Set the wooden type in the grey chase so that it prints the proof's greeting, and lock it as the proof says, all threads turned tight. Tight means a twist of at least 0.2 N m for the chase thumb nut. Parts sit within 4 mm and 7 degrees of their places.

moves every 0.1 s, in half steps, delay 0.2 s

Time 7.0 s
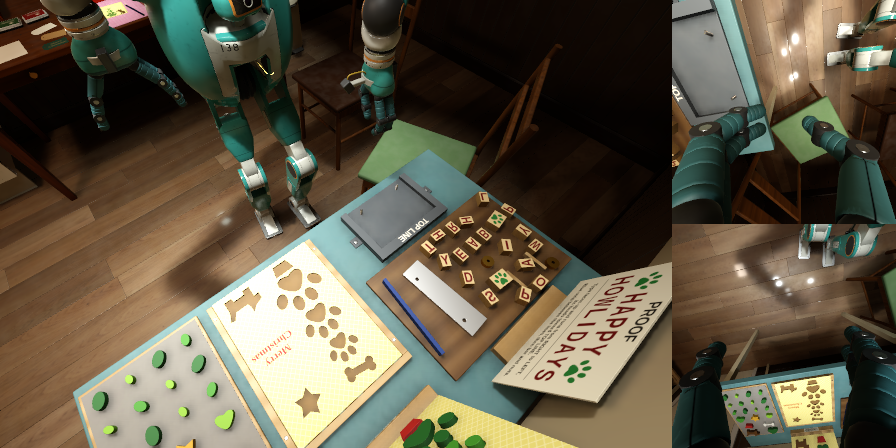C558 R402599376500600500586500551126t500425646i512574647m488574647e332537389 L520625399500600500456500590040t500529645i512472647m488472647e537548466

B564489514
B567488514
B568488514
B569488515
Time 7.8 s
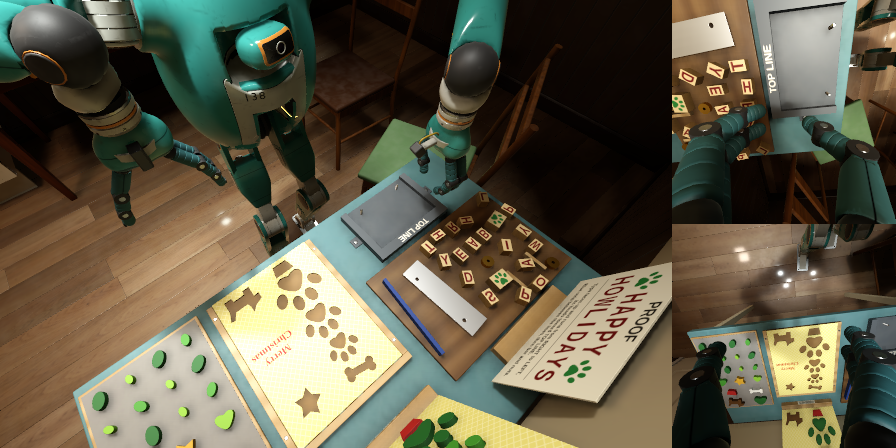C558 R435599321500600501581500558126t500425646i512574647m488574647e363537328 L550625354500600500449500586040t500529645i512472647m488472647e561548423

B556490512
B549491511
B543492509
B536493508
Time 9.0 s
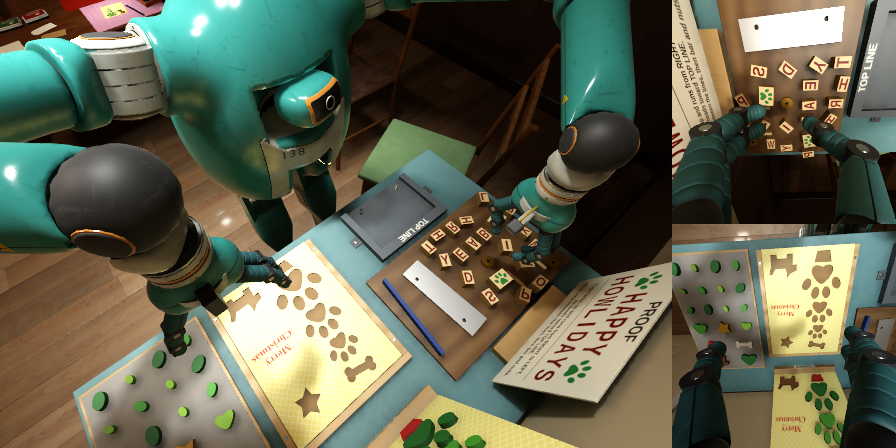C558 R461599283500600500578500563126t500425646i512574647m488574647e387537289 L574625323500600500444500583040t500529645i512472647m488472647e580549394

L528586468
L525584473
L519562481
L509538489
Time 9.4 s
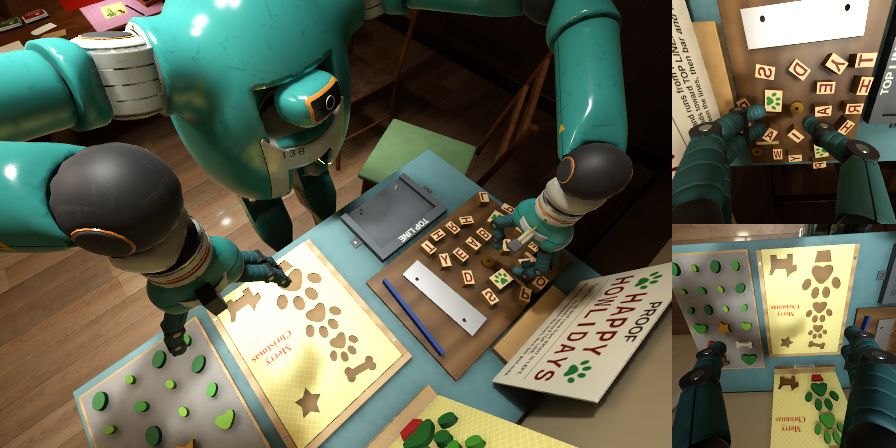C558 R461599283500600501578500563126t500425646i512574647m488574647e387537288 L578637319500600501444499583040t500529645i512472647m488472647e579557389

L502522498
L500508500
L500504500
hold
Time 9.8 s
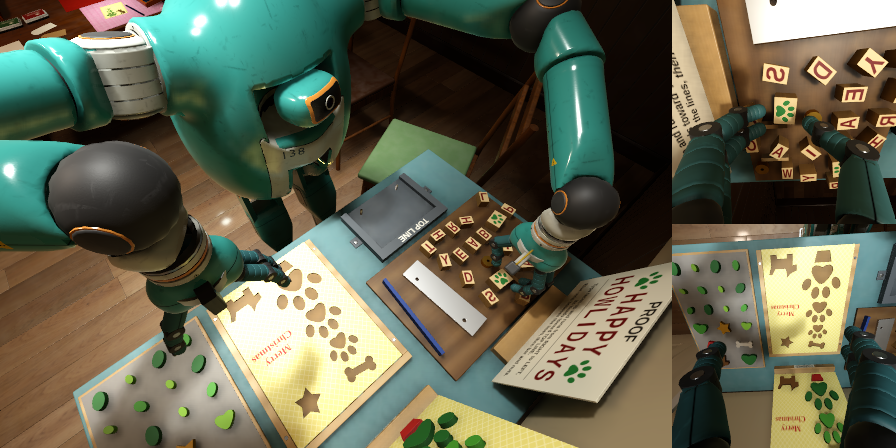C558 R461599283500600500578500563126t500425646i512574647m488574647e387537288 L581646316500600500444500583040t500529645i512472647m488472647e577563386

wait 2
L494504498500502500500
L488508499
L490514499500502500500
L498516500
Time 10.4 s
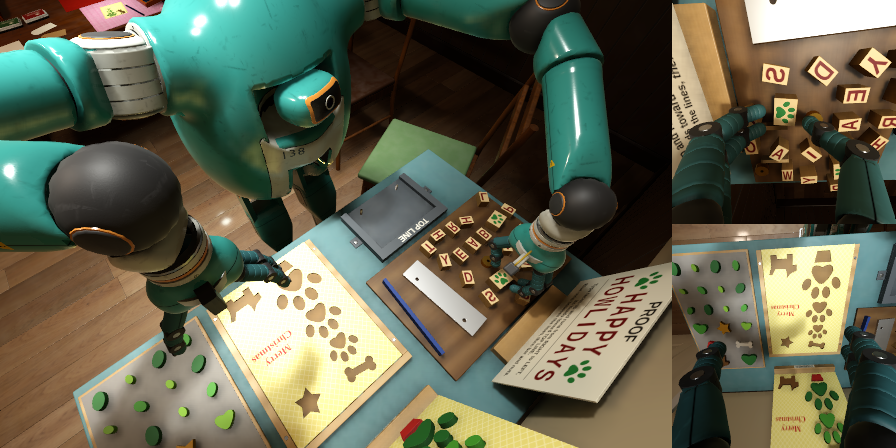C558 R461599283500600501578500563126t500425646i512574647m488574647e387537288 L580647315500600500445500584040t500529645i512472647m488472647e577564385

L500520500
L500520500
L500518500
L500512500t500496500i500504500m500504500
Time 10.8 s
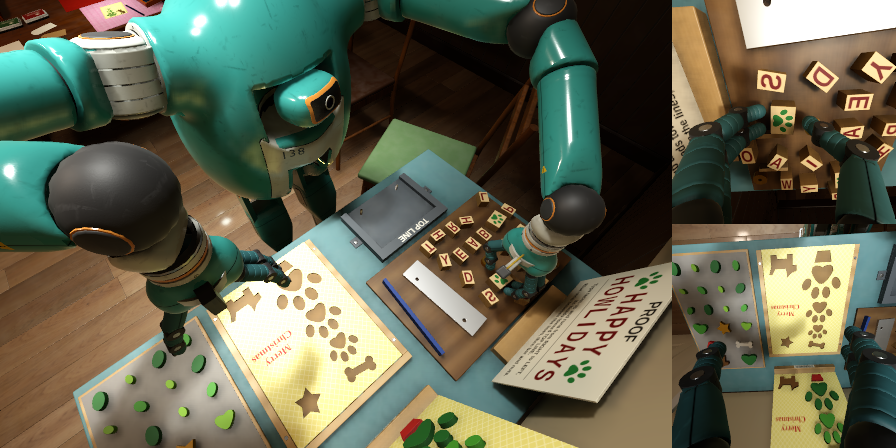C558 R461599283500600501578500563126t500425646i512574647m488574647e387537288 L579650315500600500446500584040t500529645i512472647m488472647e576566385

L500506500t500495500i500505500m500505500
L500502498i500505500m500505500
Lt500495500i500505500m500505500
L500500500t500495500i500505500m500505500
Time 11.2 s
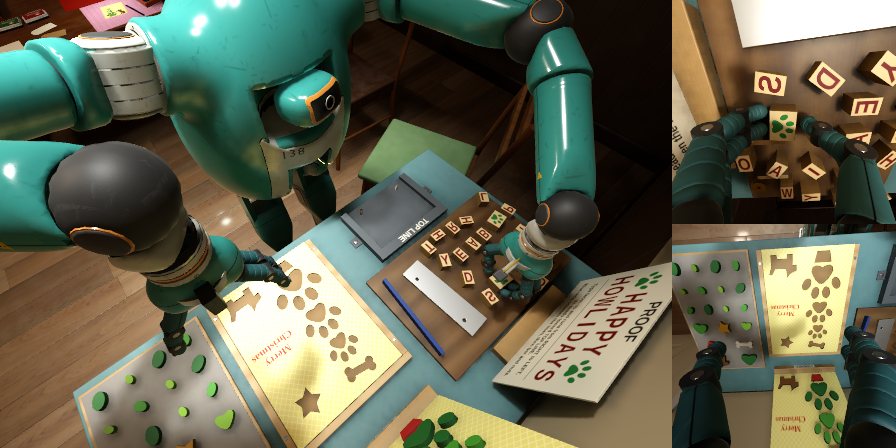C558 R461599283500600500578500563126t500425646i512574647m488574647e387537288 L579653315500600500446500584033t500525645i512476647m488476647e576568384

Lt500495500i500505500m500505500
Lt500498499i500501499m500501499
Lt500495498i500504498m500504498
hold
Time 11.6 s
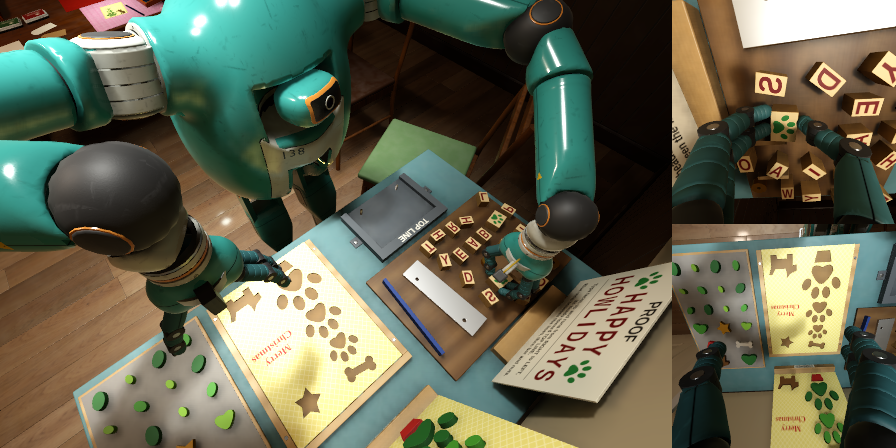C558 R461599283500600500578500563126t500425646i512574647m488574647e387537288 L579653315500600500446500584027t500523646i512479647m488479647e576568384

L500498500t500494498
L500488500
L500476500
L500464498
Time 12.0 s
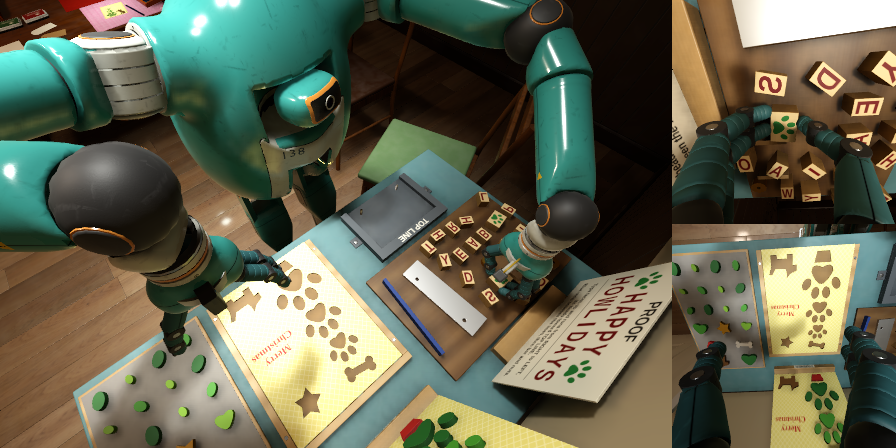C558 R461599283500600501578500563126t500425646i512574647m488574647e387537288 L579652315500600500446500584026t500522645i512479646m488479646e576567384

L500460500
L494468502500490500500
L486478507500476500500e502474506
L473486515500454500500e504470508
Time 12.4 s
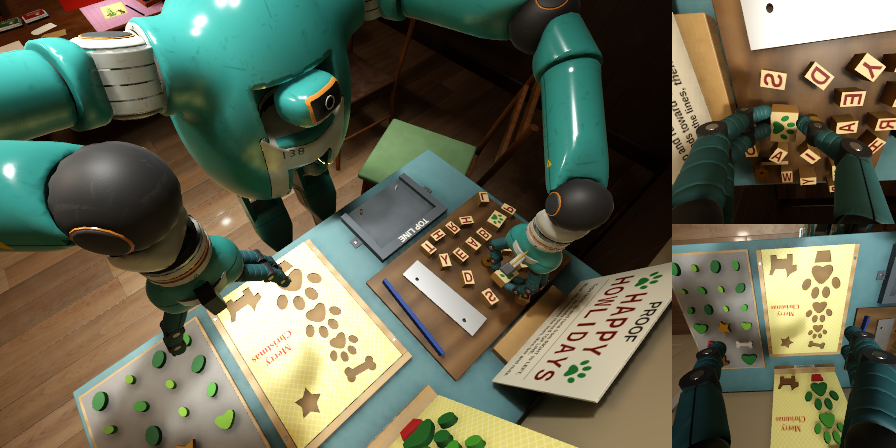C558 R461599283500600500578500563126t500425646i512574647m488574647e387537288 L579645315500600500443500582026t500522645i512479646m488479646e577563386

L459486522500430500500e505468514
L447490529500412500500e505470514
L442490531500402500500e501466512
L440496533500398502500e498468508
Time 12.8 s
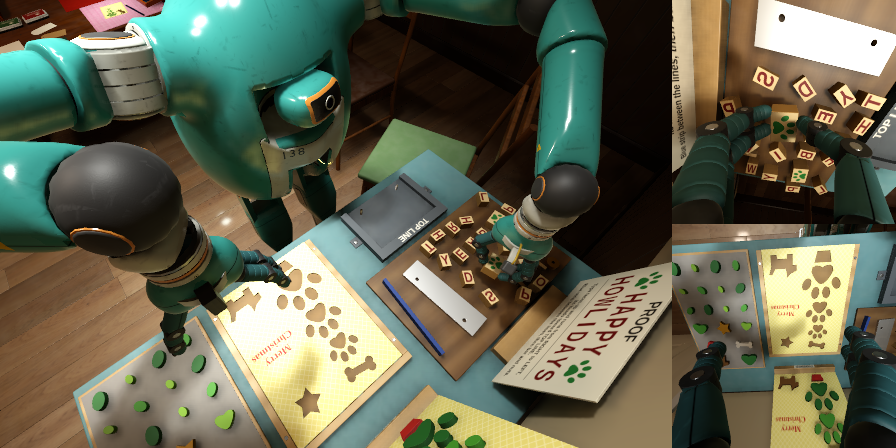C558 R461599283500600500578500563126t500425646i512574647m488574647e387537288 L572642319501600500416501554026t500522645i512479646m488479646e578558387

L440496531500396502500e496468504
L440500531502394502500
L440500531502394500500
L440498531500394500500
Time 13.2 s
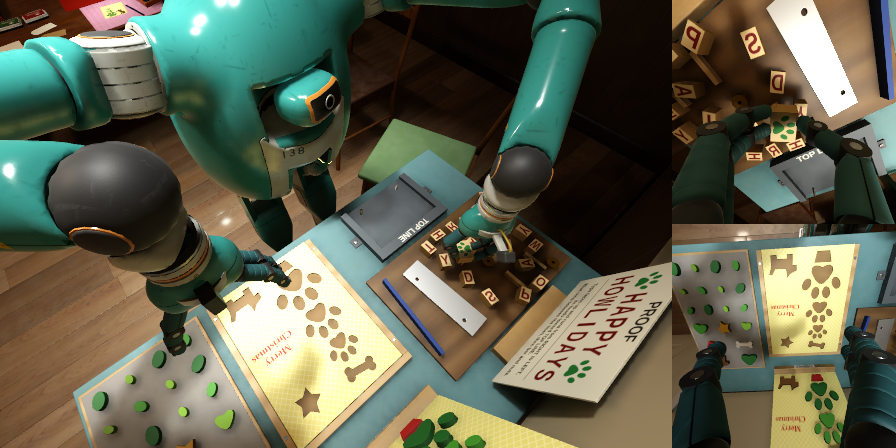C558 R461599283500600501578500563126t500425646i512574647m488574647e387537288 L557642327500600500404500471026t500522645i512479646m488479646e577549389

L440502533500396500500e485470491
L440504533500396500500e481470487
L442504531502400500500e481474485
L441504529502402502500e479476483
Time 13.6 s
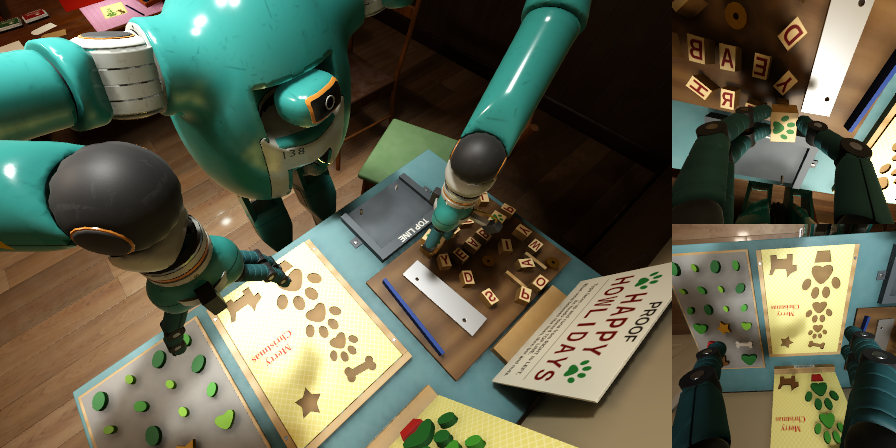C558 R461599283500600501578500563126t500425646i512574647m488574647e387537288 L545642333500600500444500417026t500522645i512479646m488479646e575544389

L442508531502400502500
L442506531500400500500
L444506531500402500500
L455508524502422500500
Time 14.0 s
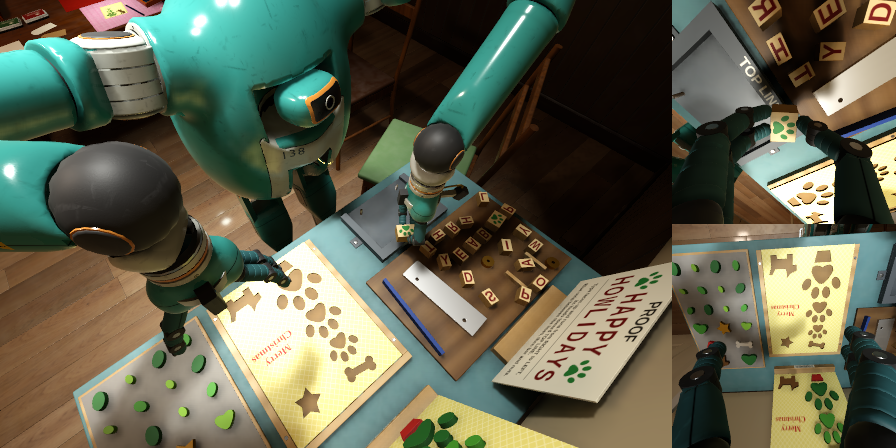C558 R461599283500600501578500563126t500425646i512574647m488574647e387537288 L531643341500600500524500403026t500522645i512479646m488479646e569538383

L471508516502448500500
L484510509500472502500e487498489
L494512502e494502492
L500510500
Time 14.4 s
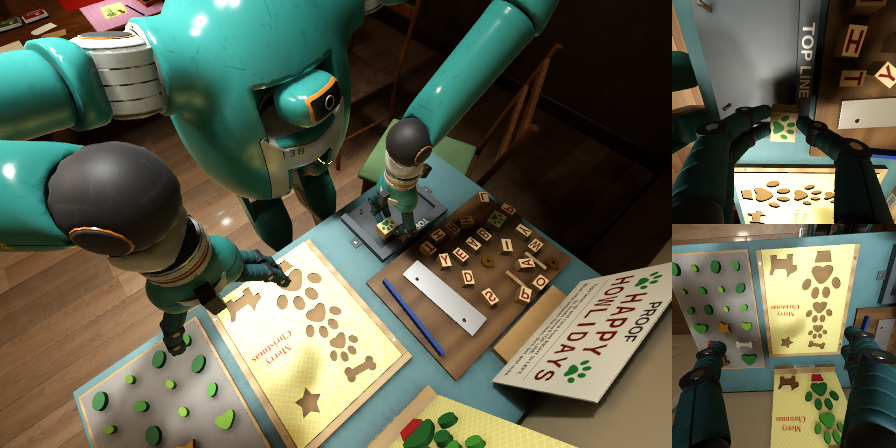C558 R461599283500600501578500563126t500425646i512574647m488574647e387537288 L524645344500600500561500421026t500522645i512479646m488479646e566537380

hold
hold
L500500500
hold
hold
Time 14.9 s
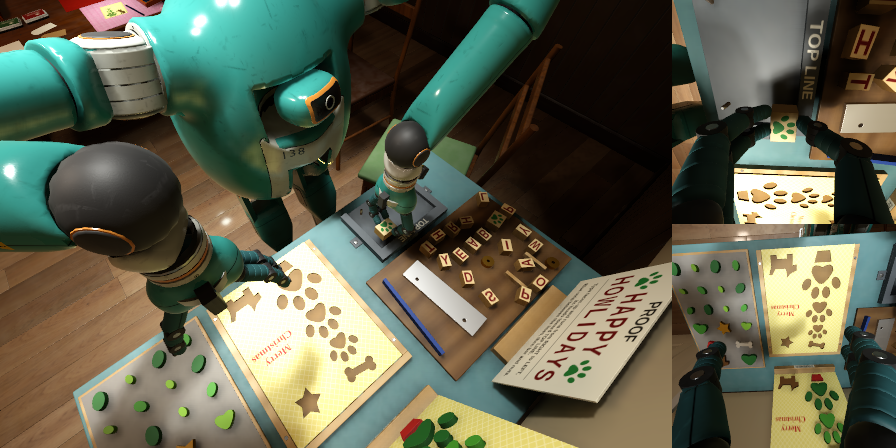C558 R461599283500600500578500563126t500425646i512574647m488574647e387537288 L524646345499600500562501422026t500522645i512479646m488479646e565537379

hold
L500508498500498498500
L502514496
L502520498
L500522500
L498522500
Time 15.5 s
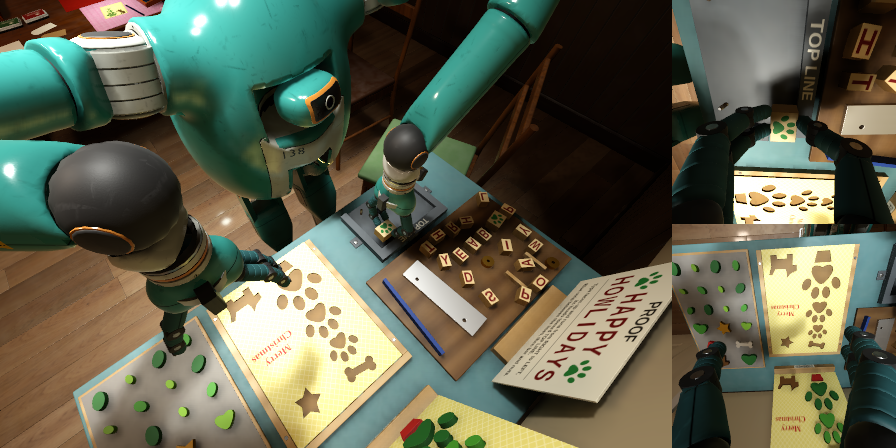C558 R461599283500600501578500563126t500425646i512574647m488574647e387537288 L524648344500600500563500423026t500522645i512479646m488479646e565538378

L500518498
L498512496
L498506494
L498504496
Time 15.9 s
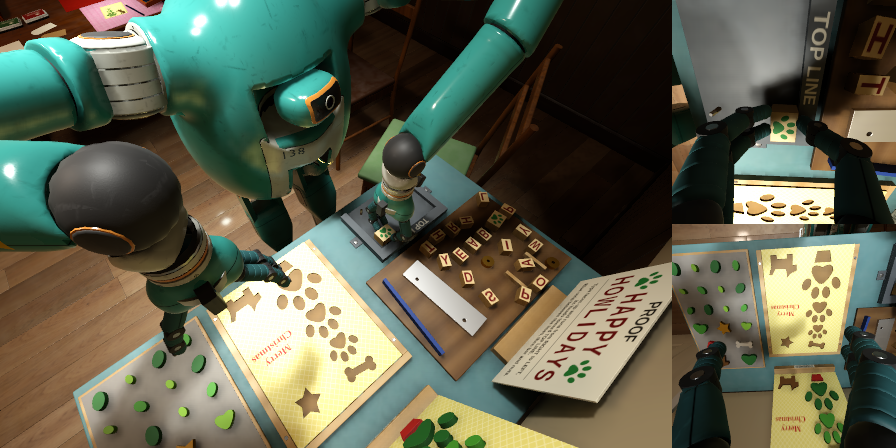C558 R461599283500600501578500563126t500425646i512574647m488574647e387537288 L524653344500600500563500422026t500522645i512479646m488479646e564541377

hold
L500502500
hold
hold
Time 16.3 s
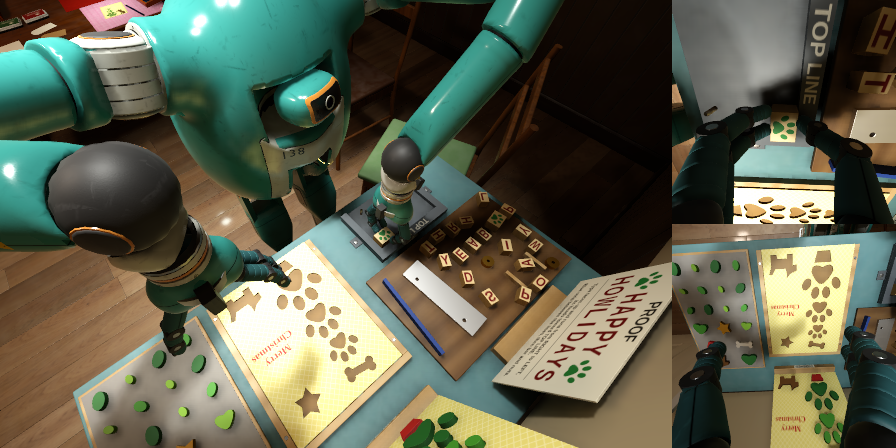C558 R461599283500600500578500563126t500425646i512574647m488574647e387537288 L524654343500600500563500422026t500522645i512479646m488479646e564542376

hold
Lt500497500i500502500m500502500
L500500500500502500500t500501500i500501500m500501500
Lt500501500i500498500m500498500
Lt500503500i500497500m500497500
L500498500t500503500i500496500m500496500
L500494500t500505500i500496500m500496500
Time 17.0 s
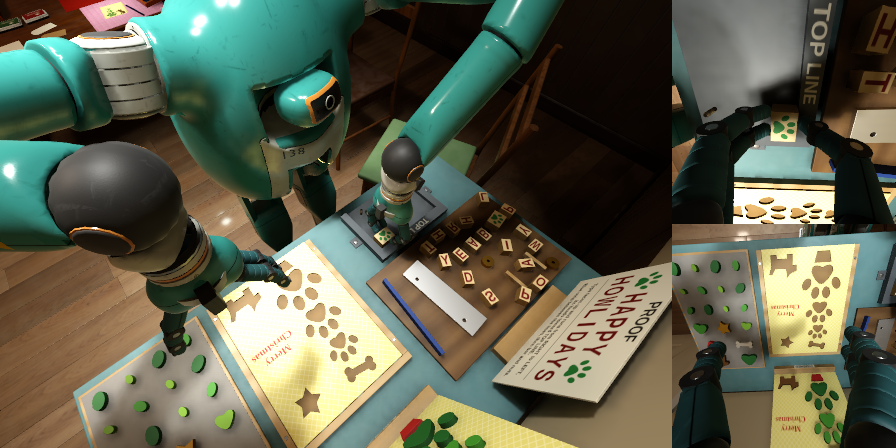C558 R461599283500600501578500563126t500425646i512574647m488574647e387537288 L524654343500600500562500422029t500524646i512478646m488478647e564543376

L500478500i500496500m500497500
L502464500500502500500m500498500
L508466500500510500500
L518474503500524500500m500499500
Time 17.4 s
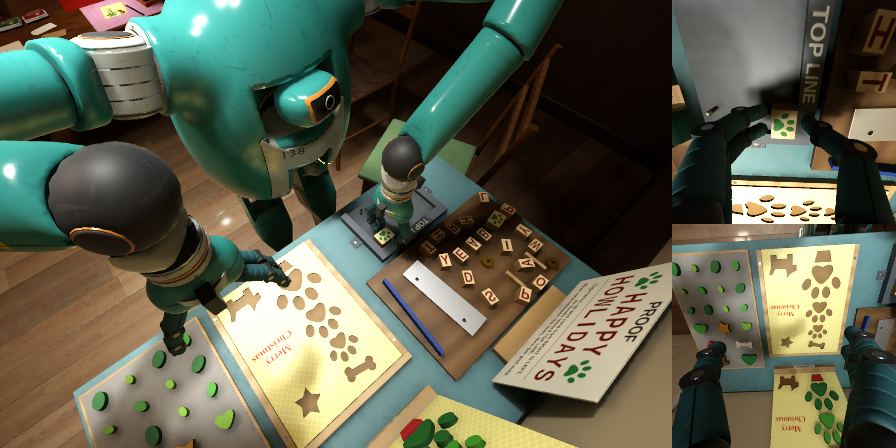C558 R461599283500600501578500563126t500425646i512574647m488574647e387537288 L524652343500600500563500422038t500528646i512473647m488474647e564541376

L538480506500548500500
L555484509500570500500
L569488512500588500500e553518561
L575490512500598500500
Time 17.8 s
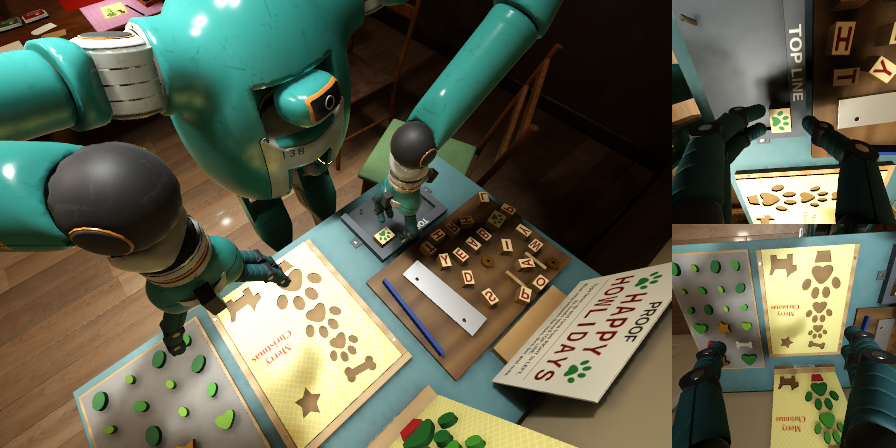C558 R461599283500600501578500563126t500425646i512574647m488574647e387537288 L528645344500600500546500411040t500529646i512472647m488472647e568537382

L579494514500602500500
L577496512500602500500
L577500514500602500500
L577502512500602500500e522510547
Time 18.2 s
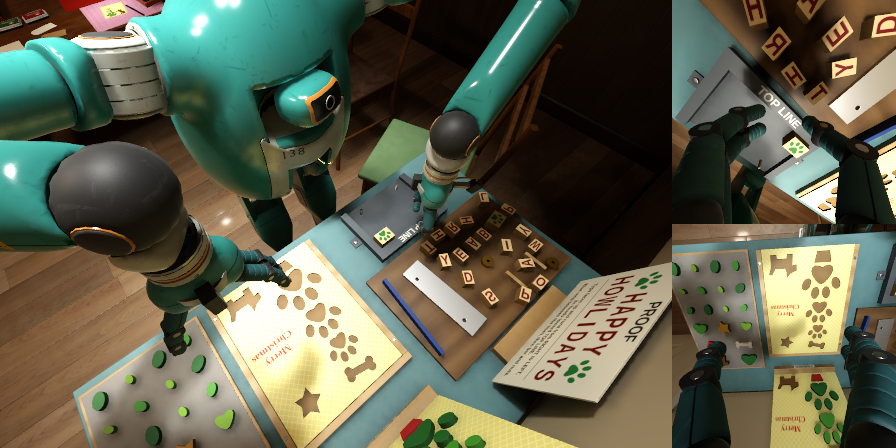C558 R461599283500600500578500563126t500425646i512574647m488574647e387537288 L546643347500600500469500405040t500529646i512472647m488472647e580541398

L577504514500604500500e520510545
L575506512498600500500e518512541
L561508511498582500500
L542508508500558498500
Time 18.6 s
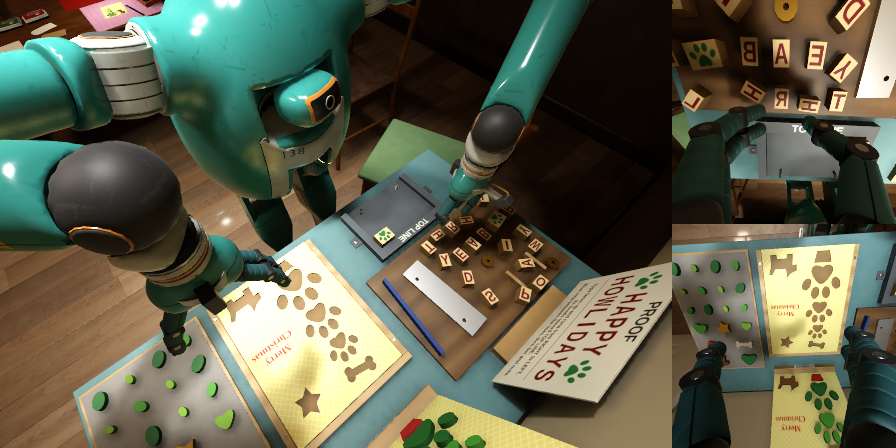C558 R461599283500600500578500563126t500425646i512574647m488574647e387537288 L560643350500600501417500445040t500529646i512472647m488472647e584543406

L522510503500532498500
L506514500
L500510500500502500500
hold
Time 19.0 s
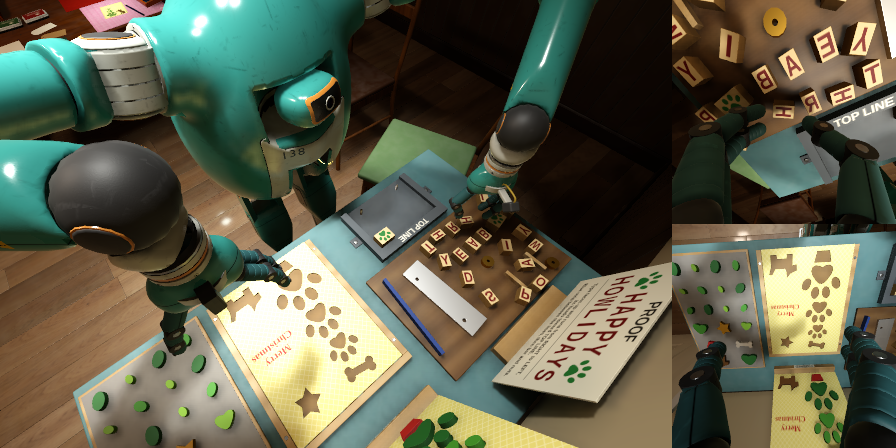C558 R461599283500600500578500563126t500425646i512574647m488574647e387537288 L571646352500600500401500487040t500529646i512472647m488472647e586547411

L500502500
hold
hold
L498504504500518500500t500498500i500502500m500502500
L496510508500532500500
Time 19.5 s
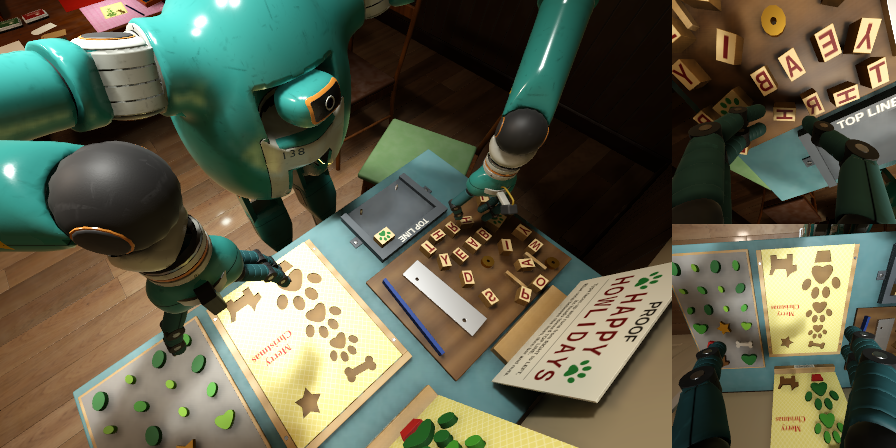C558 R461599283500600500578500563126t500425646i512574647m488574647e387537288 L571647351500600500401500488040t500529646i512472647m488472647e586547411

L498514506500524500500t500494499i500504499m500504499
L500516502t500498500i500501500m500501500
L500520500t500496499i500503500m500503500
L500522500t500499500i500501500m500501500
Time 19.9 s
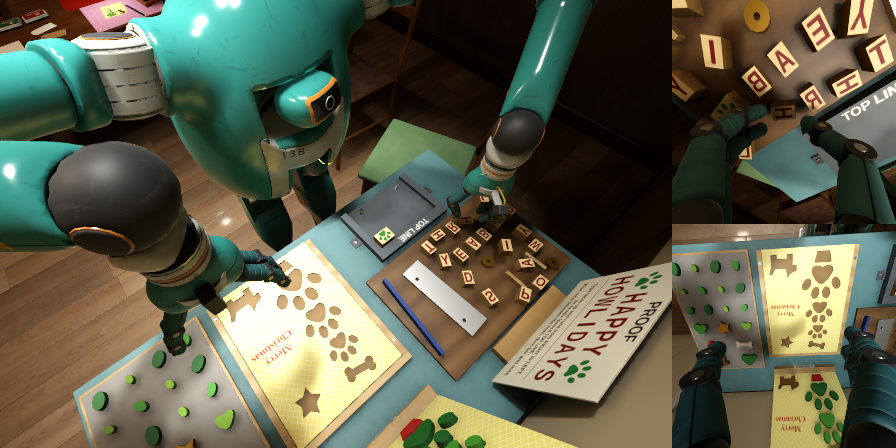C558 R461599283500600501578500563126t500425646i512574647m488574647e387537288 L570649353500600500400500504034t500525645i512474646m488475646e587549411

L500518500t500501500i500501500
L500510500500498500500
L500504498500480500500
L500502496500464500500t500496500i500504500m500503500
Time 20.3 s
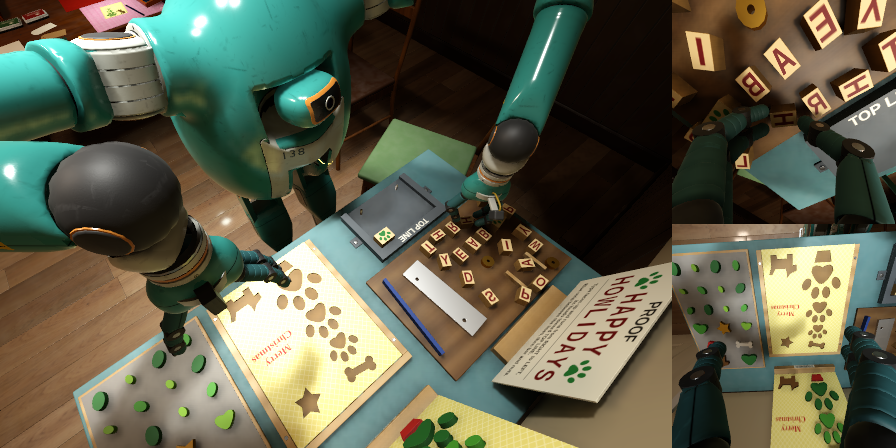C558 R461599283500600501578500563126t500425646i512574647m488574647e387537288 L570653353500600500400500503031t500524645i512476646m488476646e587551410

L498502496500474500500m500504500e496496494
Li500504500m500504500
Lt500500501i500501500m500500501
Lt500496499i500502499m500502499
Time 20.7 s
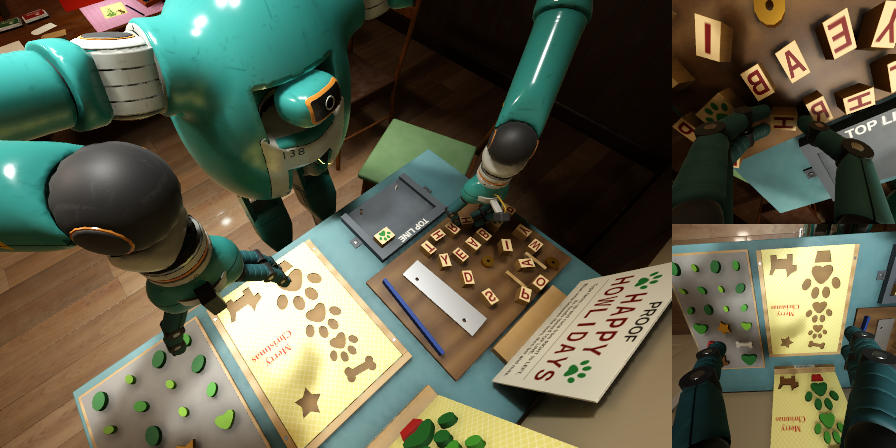C558 R461599283500600501578500563126t500425646i512574647m488574647e387537288 L570654352500600500401500486028t500523645i512478646m488478646e586551409

Lt500495498i500503499m500503499
Lt500493498i500504499m500505499
Li500505499
hold
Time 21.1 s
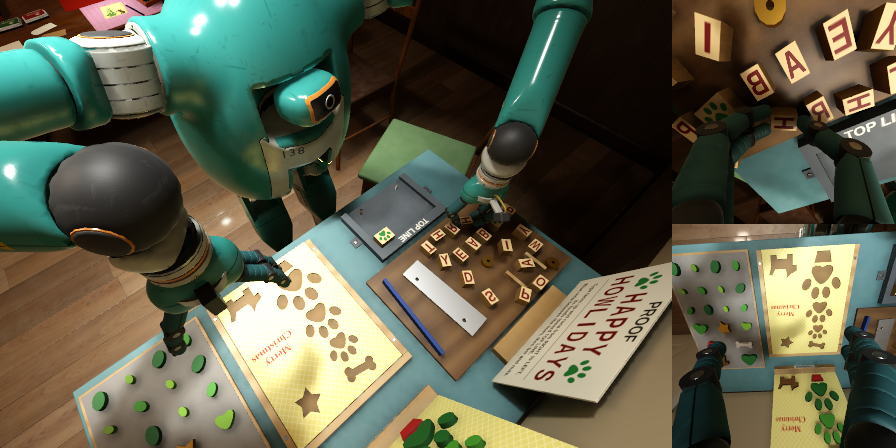C558 R461599283500600501578500563126t500425646i512574647m488574647e387536288 L570654352500600500401500486027t500522645i512478646m488478646e586551409

L502498500
L502488500
L500476500
L500466500
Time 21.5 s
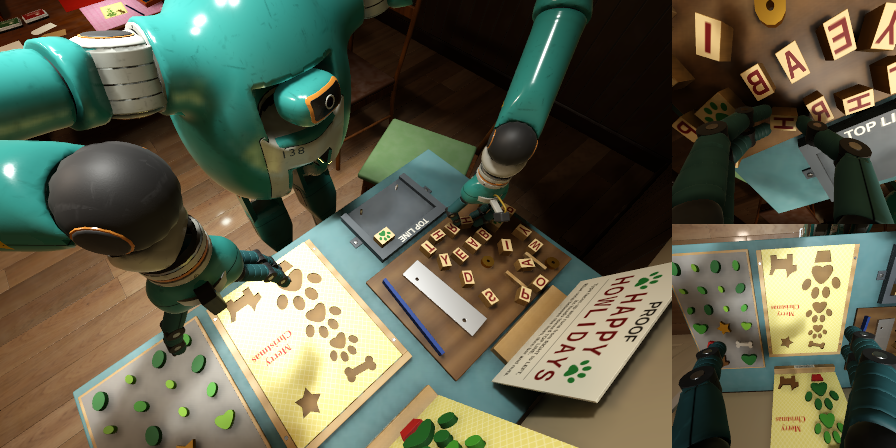C558 R461599283500600501578500563126t500425646i512574647m488574647e387536288 L570654352500600500401500486026t500522645i512479646m488479647e586551409

L498460500
L492464500500490500500
L484474497500476500500
L468482496500452500500
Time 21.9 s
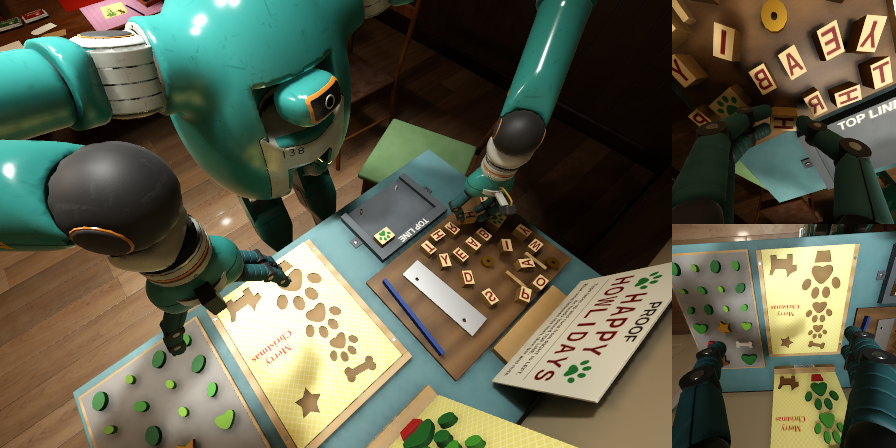C558 R461599283500600500578500563126t500425646i512574647m488574647e387536288 L570647352500600500401500486026t500522645i512479646m488479647e586547411

L450486495500430500500e489480477
L440490495500414500500e484478467
L434496495502402500500e482482463
L432498494500398500500e480486459
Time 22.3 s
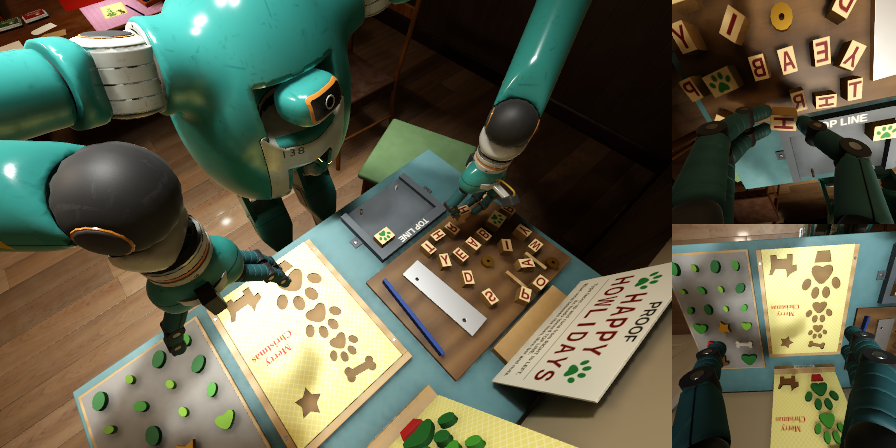C558 R461599283500600501578500563126t500425646i512574647m488574647e387537288 L562642351500600500415500447026t500522645i512479646m488479647e584542407

L430502494500398500500e480488457
L430506494500398502500e478494453
L431504492500398502500e474492453
L434506493500398500500
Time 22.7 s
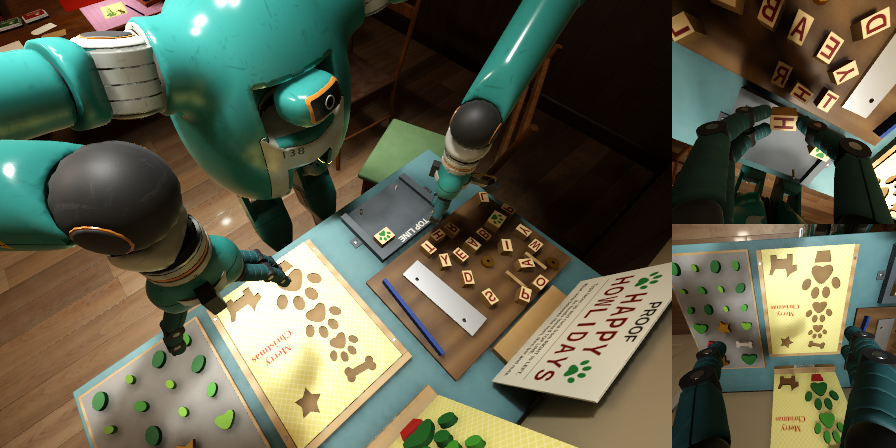C558 R461599283500600501578500563126t500425646i512574647m488574647e387537288 L548642350500600500466501406026t500522645i512479646m488479647e580540400

L434510495502400500500
L444512495500418502500
L462512496500444502500
L482512499500468500500
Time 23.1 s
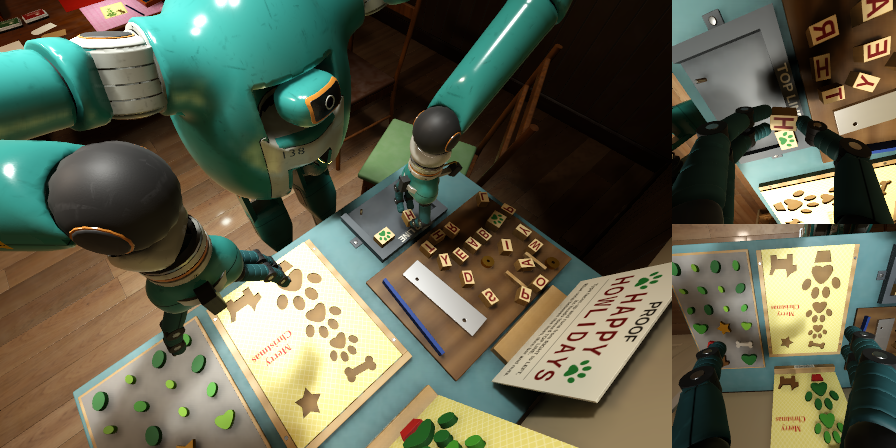C558 R461599283500600501578500563126t500425646i512574647m488574647e387537288 L532644348500600500547500412026t500522645i512479646m488479647e573539388

L494514500e493502488
hold
L500504500
hold
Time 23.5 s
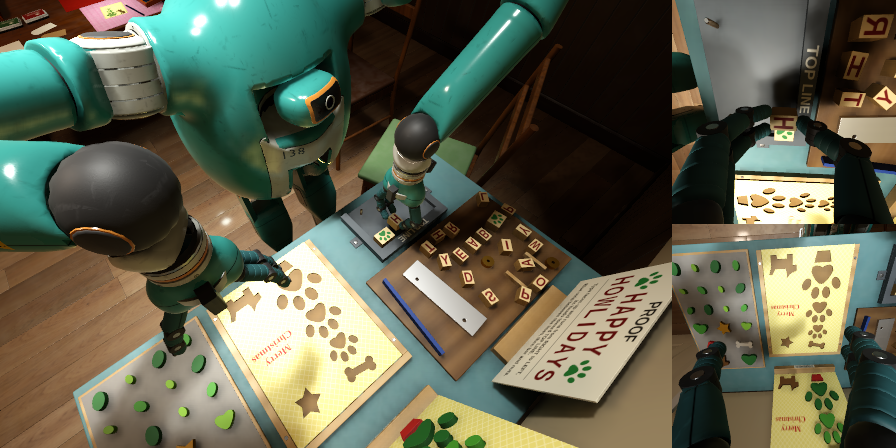C558 R461599283500600501578500563126t500425646i512574647m488574647e387537288 L528647348500600500563500423026t500522645i512479646m488479647e571540385

hold
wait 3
L502508498
L504514498500502500500
L504520500
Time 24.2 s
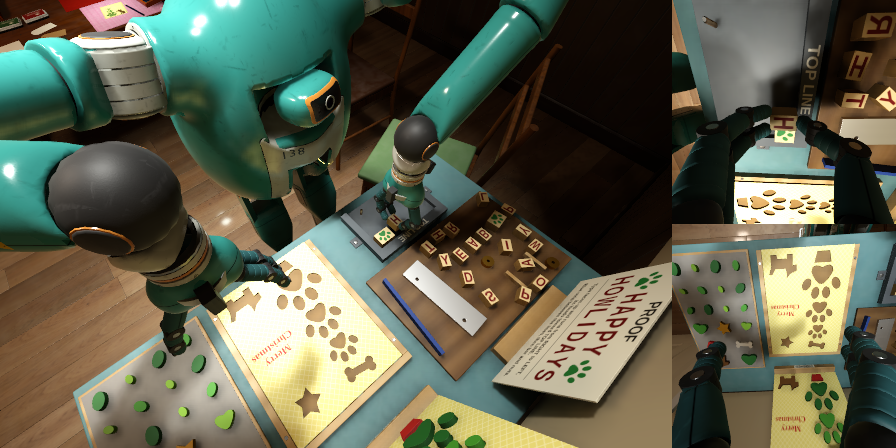C558 R461599283500600500578500563126t500425646i512574647m488574647e387537288 L528648348500600500563500423026t500522645i512479646m488479647e571541385

L502522500
L500522500
L498518500
L498512496
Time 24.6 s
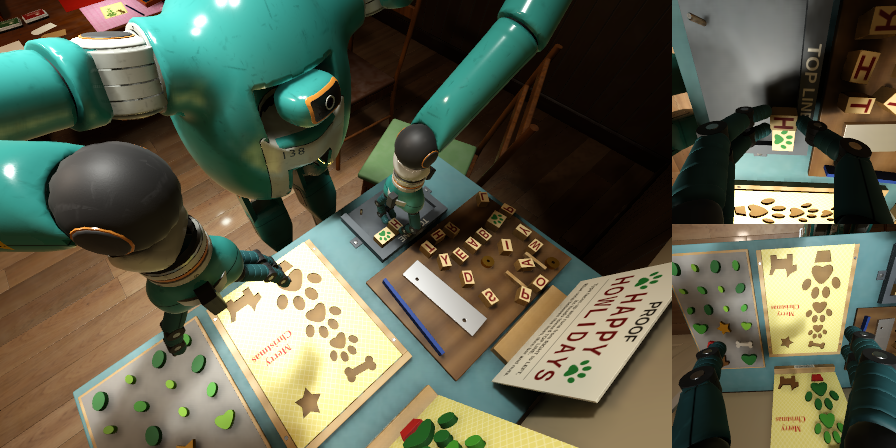C558 R461599283500600501578500563126t500425646i512574647m488574647e387537288 L529652348500600500562500422026t500522645i512479646m488479647e572544383

L496506492
L496504494
L498504498
hold
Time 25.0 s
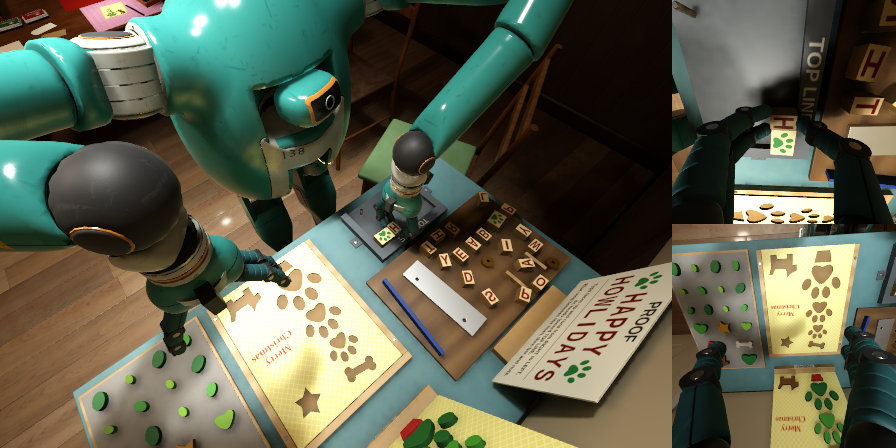C558 R461599283500600500578500563126t500425646i512574647m488574647e387537288 L528654347500600500563500422026t500522645i512479646m488479647e571546382

hold
hold
L500500500500502500500t500497499i500502500m500503499
Lt500501500i500501500m500501500
Lt500502500i500499500m500498500
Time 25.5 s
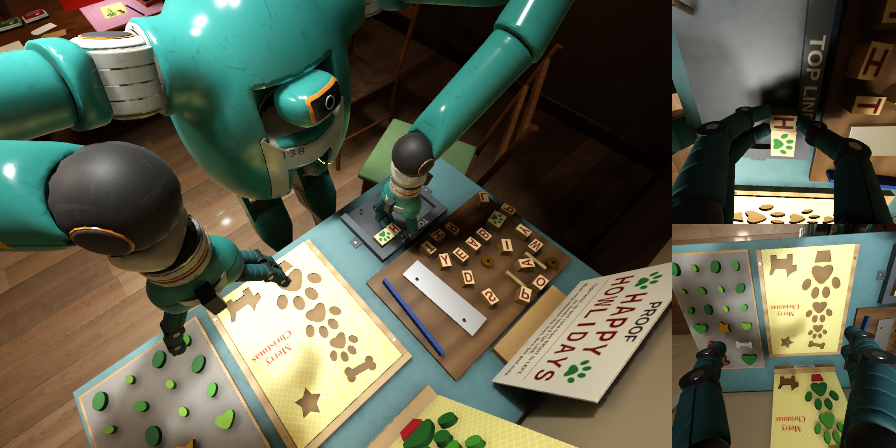C558 R461599283500600501578500563126t500425646i512574647m488574647e387537288 L528654347500600500562500422026t500522645i512479646m488479647e571546382

Lt500503500i500497500m500497500
L500498500t500503500i500496500m500495500
L500494500t500505500i500495500m500494500
L502480500m500496500
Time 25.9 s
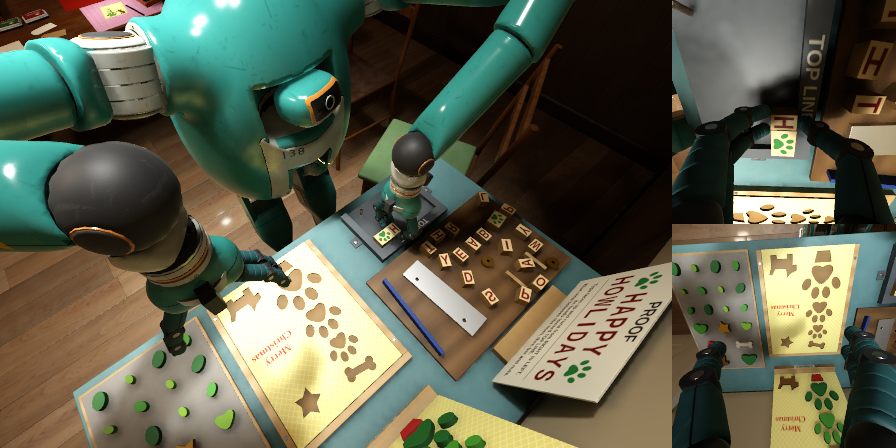C558 R461599283500600501578500563126t500425646i512574647m488574647e387537288 L528654347500600500562500421031t500524645i512477647m488476647e571546382

L504466500
L512464495500496500500
L526472491500488500500
L553480481500478500500
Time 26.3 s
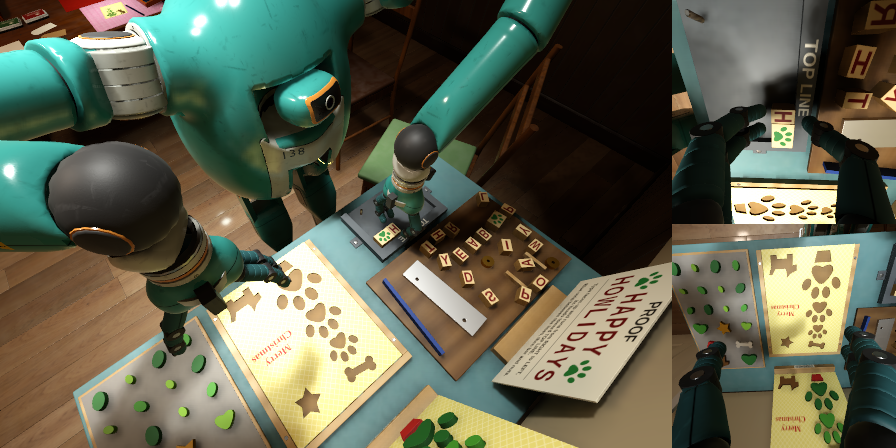C558 R461599283500600501578500563126t500425646i512574647m488574647e387537288 L529649347500600500562500422040t500529646i512473647m488472647e571544383

L581484474500468500500e520492533
L602488467502458500500
L614490462500454500500
L616494462500452498500
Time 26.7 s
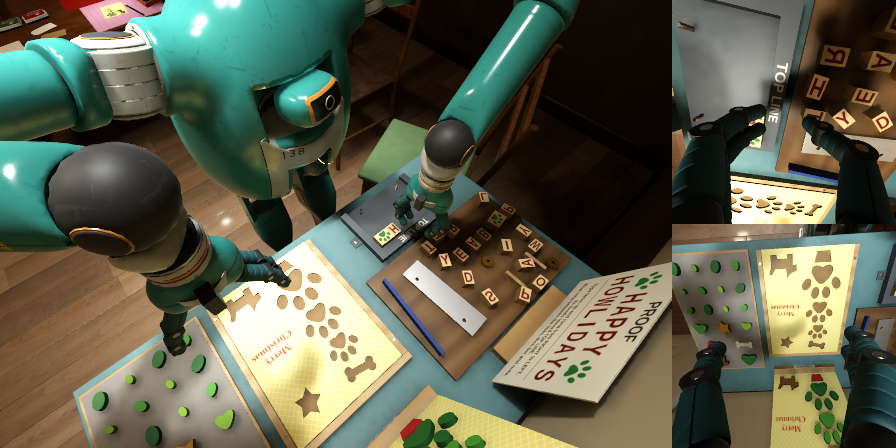C558 R461599283500600501578500563126t500425646i512574647m488574647e387537288 L545644341499600500579501439040t500529646i512472647m488472647e576541391

L618498462500452498500
L616502462500452500500
L616504462500452500500
L616506462500454498500
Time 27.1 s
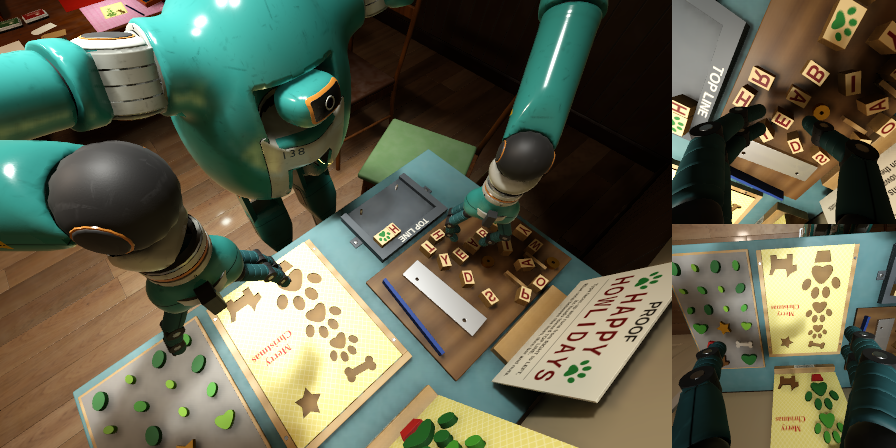C558 R461599283500600500578500563126t500425646i512574647m488574647e387537288 L571643333499600500596501471040t500529646i512472647m488472647e580546395

L606506464500456498500
L581508474500466498500
L551510483500478498500
L526512493
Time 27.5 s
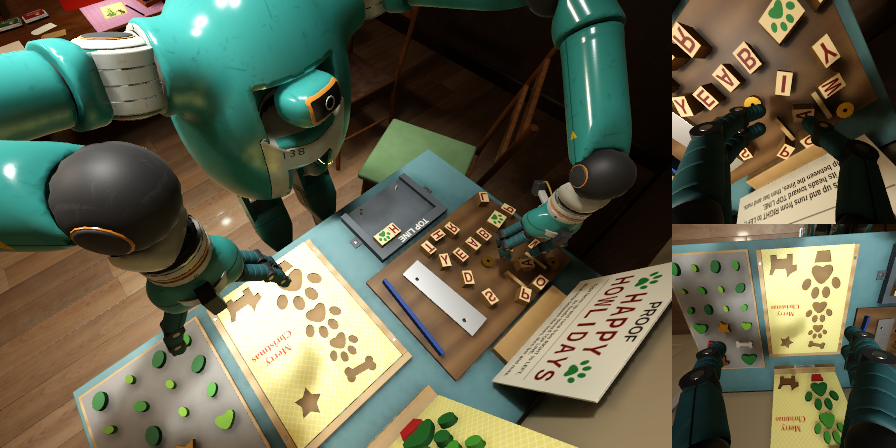C558 R461599283500600500578500563126t500425646i512574647m488574647e387537288 L593645326499600500600501502040t500529646i512472647m488472647e580555391

L508512498
L502508498
L500504500
hold
